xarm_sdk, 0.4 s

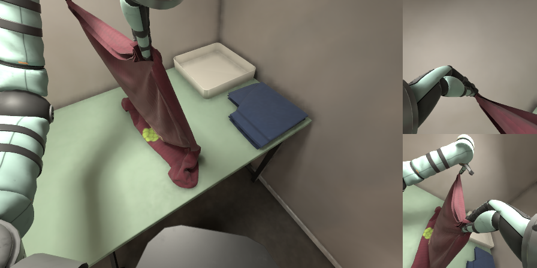R 388 137 417, 11 24 -96, 89 41 21, 0, tips 11 34 106, 19 44 106, 6 47 107. L 647 454 416, 36 30 -88, -78 -42 -46, 0, tips 10 -40 104, 18 -38 104, 3 -43 107. Base. Camera 154 9 539, 57 11 -81, 15 -99 -3
right.set_servo_cartesian([388.0, 137.1, 416.6, 167.8, -9.8, 116.6])
right.set_gripper_position(0)
right.move_thumb(11.2, 33.6, 105.8)
right.move_index(18.7, 44.4, 106.1)
right.move_middle(6.0, 46.6, 106.8)
left.set_servo_cartesian([646.6, 453.9, 416.2, -152.2, 4.7, -59.0])
left.set_gripper_position(0)
left.move_thumb(9.8, -40.1, 104.2)
left.move_index(18.0, -37.9, 104.0)
left.move_middle(3.4, -43.0, 107.0)
base.move(0.0, 0.0, 0.0)

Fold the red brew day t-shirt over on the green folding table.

right.set_servo_cartesian([380.5, 141.3, 418.0, 167.6, -9.4, 116.7])
right.move_thumb(17.2, 71.6, 86.2)
right.move_index(15.0, 20.9, 93.1)
right.move_middle(4.0, 31.4, 98.5)
left.set_servo_cartesian([639.4, 458.4, 418.1, -152.0, 4.3, -59.0])
left.set_gripper_position(3)
left.move_thumb(16.9, -72.3, 86.0)
left.move_index(14.4, -19.4, 93.2)
left.move_middle(4.4, -29.0, 98.7)
base.move(-63.3, 54.4, 0.0)
